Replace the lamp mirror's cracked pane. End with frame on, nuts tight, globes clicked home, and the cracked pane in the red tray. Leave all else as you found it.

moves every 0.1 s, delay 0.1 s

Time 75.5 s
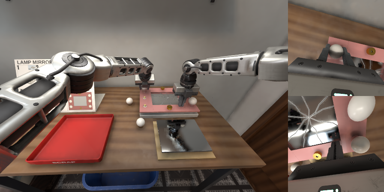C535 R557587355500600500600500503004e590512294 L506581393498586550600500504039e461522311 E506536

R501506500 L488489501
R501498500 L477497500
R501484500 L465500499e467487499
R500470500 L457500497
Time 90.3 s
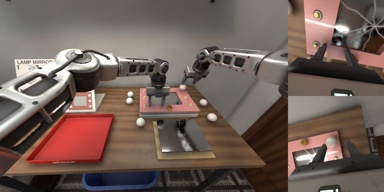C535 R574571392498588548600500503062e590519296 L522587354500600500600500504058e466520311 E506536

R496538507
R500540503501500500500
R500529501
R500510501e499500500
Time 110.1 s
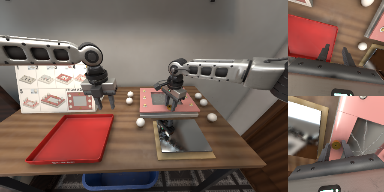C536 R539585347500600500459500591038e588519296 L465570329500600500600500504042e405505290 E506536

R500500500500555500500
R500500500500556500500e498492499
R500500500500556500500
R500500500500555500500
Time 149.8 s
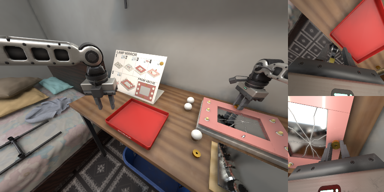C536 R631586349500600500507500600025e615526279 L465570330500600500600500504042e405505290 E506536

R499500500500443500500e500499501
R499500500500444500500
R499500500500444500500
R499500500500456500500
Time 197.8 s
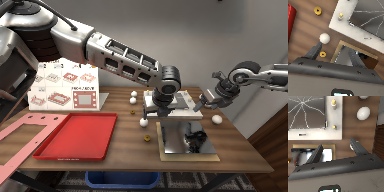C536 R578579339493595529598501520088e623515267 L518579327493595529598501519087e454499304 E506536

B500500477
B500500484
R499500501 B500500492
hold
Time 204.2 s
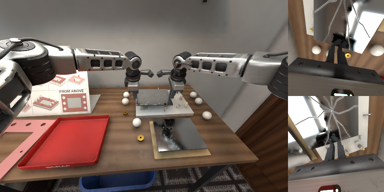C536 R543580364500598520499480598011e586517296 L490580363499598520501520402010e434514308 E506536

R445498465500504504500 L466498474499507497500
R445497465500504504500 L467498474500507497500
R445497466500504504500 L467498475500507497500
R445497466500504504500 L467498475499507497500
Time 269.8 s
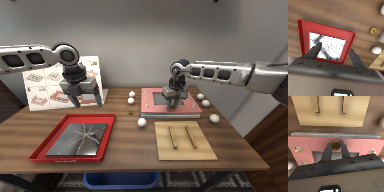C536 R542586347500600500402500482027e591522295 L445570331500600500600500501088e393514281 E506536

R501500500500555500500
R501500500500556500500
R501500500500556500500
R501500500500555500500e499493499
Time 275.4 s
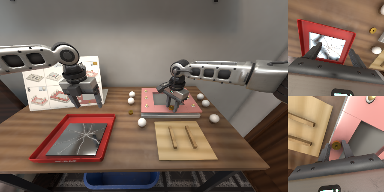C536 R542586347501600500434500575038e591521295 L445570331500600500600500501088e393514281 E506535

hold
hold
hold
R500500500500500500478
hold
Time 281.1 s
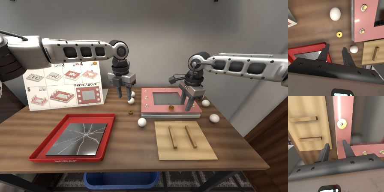C536 R556578342500600500475500597042e603516287 L483570348500600500592500461042e425511305 E506536

R509500497500454500500 L521501509500507500500
R508500497500453500500 L521501509500507500500
R508500497500454500500 L520500508501506500500
R508500497500456499500 L517500507501505500500
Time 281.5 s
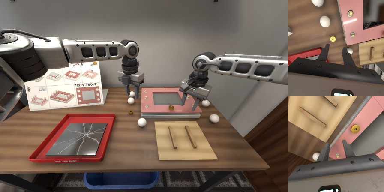C536 R559578340500600501419499558042e606518285 L492570352500600499588500452042e435512308 E506536

R507500497500459499500 L514500506500504500500
R505505498499471500500e503502498 L510500505500503500500
R503509499499484500500e501503500 L507500503500502500500
R501507500e500501500
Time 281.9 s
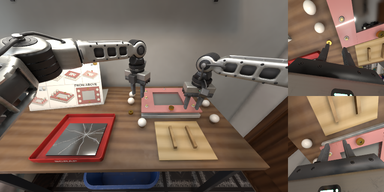C536 R562579339500600500400500506042e609519284 L498570354499600499584500447042e442513310 E506536

hold
hold
R500500500500500500500
R500500500 B500500501
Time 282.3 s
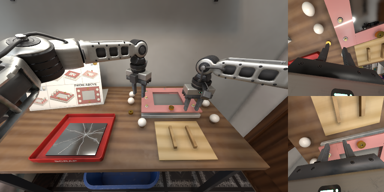C536 R563581339500600500400500500042e609519284 L499570355499600499584500446042e443513310 E506536

B500500507
B500500519
R499500500 B500500534
L499500501 B500500547
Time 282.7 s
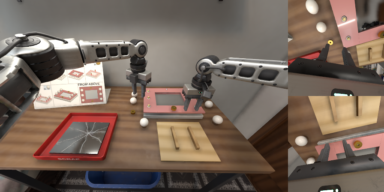C536 R563581339500600500400500500042e609519283 L499570355499600499584500446042e444513310 E506536

R498500500 L498500500 B500500557
B500500565
B500500572
B500500575
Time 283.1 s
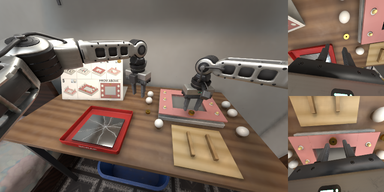C536 R562581339500600500400500500042e610519281 L498570355499600499584500446042e445513311 E506536

B500500575
L500500500 B500500571
B500500566
B500500558
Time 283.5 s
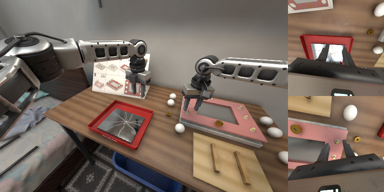C536 R562581339500600500400500500042e610519281 L498570355500600499584500446042e445513311 E506536

B500500548
L501500500 B500500536
R501500500 B500500522
hold
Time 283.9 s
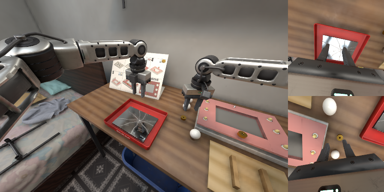C536 R562581339500600500400500500042e609519283 L498570355500600499584500446042e443513310 E506536

R502500500 L502500500500501500500
hold
hold
hold
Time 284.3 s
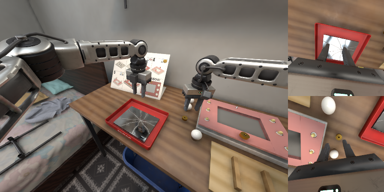C536 R563581339500600500400500500042e608519284 L499570355500600499584500445042e443514310 E506536

R496508501500497500500
R493517502500494500500
R493524502500495500500
R496525502500497500500
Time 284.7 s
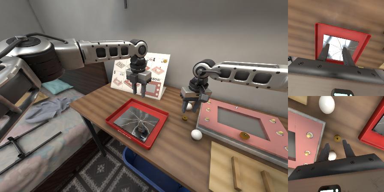C536 R561585340500600500400500495042e608521285 L499570355500600499584500445042e443514310 E506536

R498526501
R499525500
R500519500
R501513500
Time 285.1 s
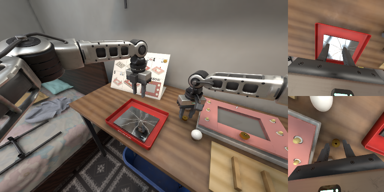C536 R560596340500600500400500493042e606526287 L499570355500600499584500445042e443514310 E506536

hold
R500502500
R500500500
hold
R500500500500500500474
hold
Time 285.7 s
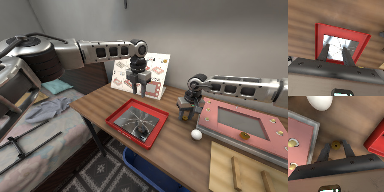C536 R560599340500600500400500493042e606528287 L499570355500600499584500445042e443514310 E506536

hold
hold
R500498500
R500487500
R500475500
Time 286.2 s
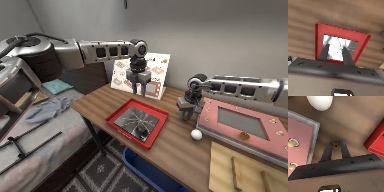C536 R560598340500600500400500493027e606528287 L499570355500600499584500445042e443514310 E506536

R500466500
R503463500500501500500
R514470502500505500500
R527482504500509500500e510491490
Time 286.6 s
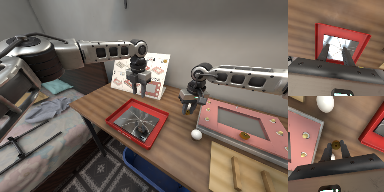C536 R561585340500600500400500494027e607522285 L499570355500600499584500445042e443514310 E506536

R541492505499514500500e514494486
R549498506500517500500
R553500507500518500500
R554501507500518500500
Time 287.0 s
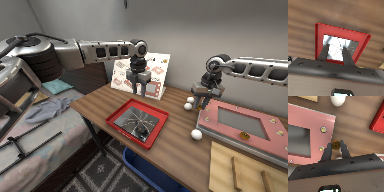C536 R576580342500600500401500513027e613520280 L499570355500600499584500445042e443514310 E506536

R554501507500518499500
R553501506500518499500
R553500507500518499500
R553500507500518500500
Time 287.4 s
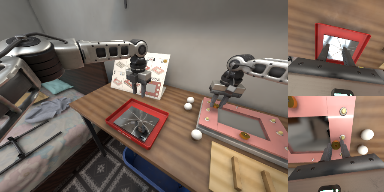C536 R599581345500600500408500539027e617522276 L499570355500600499584500445042e443513310 E506536

R553500507501518500500
R552501506501518499500
R543500506500515499500
R531500505500510499500
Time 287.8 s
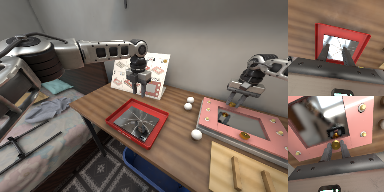C536 R622581348500600500422500562027e617524276 L499570355500600499584500445042e443514310 E506536

R516500503500505499500
hold
hold
hold
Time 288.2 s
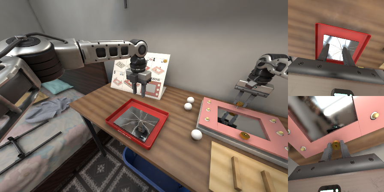C536 R631581349500600500428500570027e615525279 L499570355500600499584500445042e443513310 E506536

R500500500500496500500
R500500500500491500500
R500501500500489500500
R500501500500489500500
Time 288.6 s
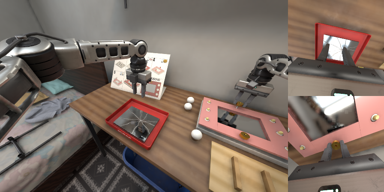C536 R631581349500600500424501565027e615525279 L499570355500600499584500445042e443513310 E506536

R500501500500489500500
R500501500500489501500
R499501500500489501500
R499501500500489500500
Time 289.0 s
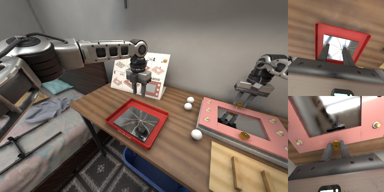C536 R631581349500600500414500551027e615526279 L499570355500600499584500445042e443513310 E506536

R500502500500490500500
R500503500500491500500
R500504500500494500500
R500505500
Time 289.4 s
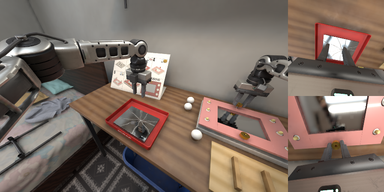C536 R631582349500600500407500538027e615526279 L499570355500600499584500445042e443513310 E506536

R500506500
R500506500
hold
hold
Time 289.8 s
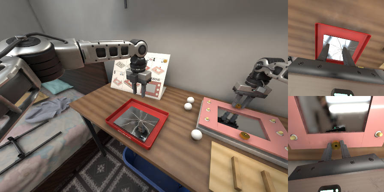C536 R631585349500600500407500536027e615527279 L499570355500600499584500445042e443513310 E506536

hold
R500500500500523500500e499495500
R500500500500547500500
R499500500500556500500
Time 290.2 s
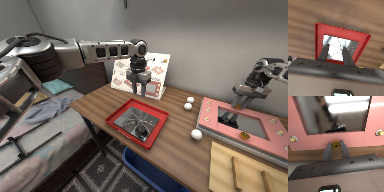C536 R631585349500600500412500547027e615527279 L499570355500600499584500445042e443514310 E506536

R499500500500556500500
R499500500500556500500
R500500500500556500500
R499500500500557500500
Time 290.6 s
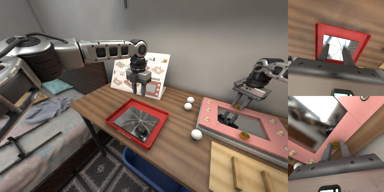C536 R631585349500600500476500597027e615526279 L499570355500600499584500445042e443513310 E506536

R499500500500557500500
R499500500500556500500
R500500500500556500500
R500500500500557500500
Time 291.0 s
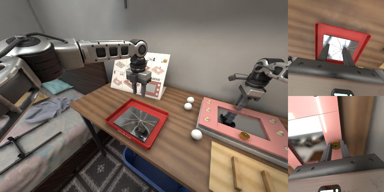C536 R631585349500600500555500583027e615526279 L499570355500600499584500445042e443513310 E506536

R499500500500557500500
R499500500500556500500
R499500500500556500500e499494501
R500500500500557500500
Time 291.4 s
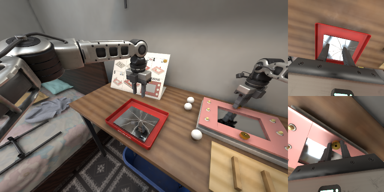C536 R631585349500600500599500515027e615526279 L499570355500600499584500445042e443513310 E506536

R500500500500557500500
R500500500500557500500
R500500500500556500500
R500500500500556500500
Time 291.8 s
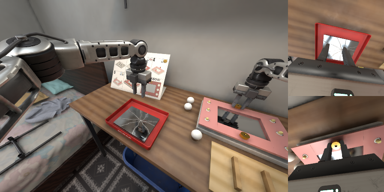C536 R631585349500600500577500436027e615524279 L499570355500600499584500445042e443514310 E506536

R500500500500557500500
R500500500500557500500
R500500500500556500500
R500500500500556500500
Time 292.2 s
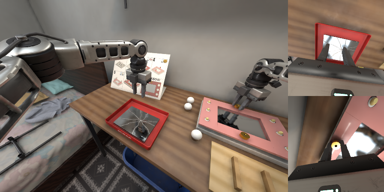C536 R631585349500600500504500400027e614524279 L499570355500600499584500445042e443514310 E506536

R500500500500557500500
R500500500500557500500
R500500500500556500500
R500500500500556500500e498496501
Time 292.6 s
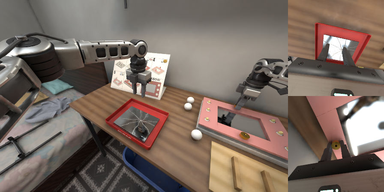C536 R631585349500600500429500430027e614523279 L499570355500600499584500445042e443514310 E506536

R500500500500553500500
R500500500500534500500
hold
R500500500500502500500
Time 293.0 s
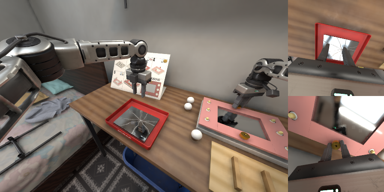C536 R631585349500600500400500492027e614522280 L499570355500600499584500445042e443514310 E506536

hold
R500500500500500500511
hold
hold
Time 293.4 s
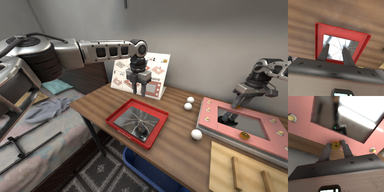C536 R631585349500600500400500494038e614522280 L499570355500600499584500445042e443513310 E506536

hold
R500500500500496500500
R500500500500477500500
R500500499500456500500
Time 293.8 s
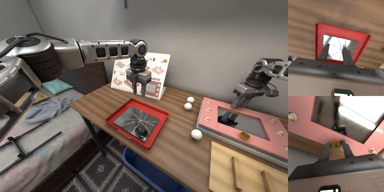C536 R631585349500600500401500487038e614522280 L499570355500600499584500445042e443513310 E506536

R500500499500446500500
R500500500500444500500
R500500501500444500500
R500500500500444500500
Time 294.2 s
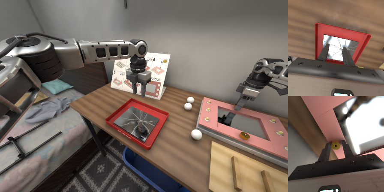C536 R631585349500600500439500421038e614523279 L499570355500600499584500445042e443514310 E506536

R500500500500444500500
R500500500500444500500
R500500501500444500500
R500500500500444500500e499497500
